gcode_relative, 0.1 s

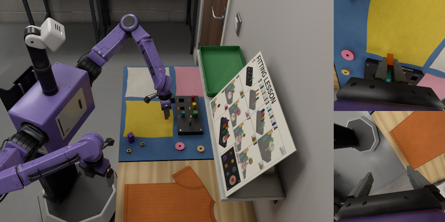R 390 -230 251, -1 0 -100, 100 0 -1, 94. L 449 305 85, 9 4 -99, -50 87 -1, 18. Base. Camera 851 -734 1367, -24 61 -75, 93 38 2

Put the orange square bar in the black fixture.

T2 G91 G1 X3.2 Y17.4 Z0.0 A0.0 B0.2 C-1.4 S0.1
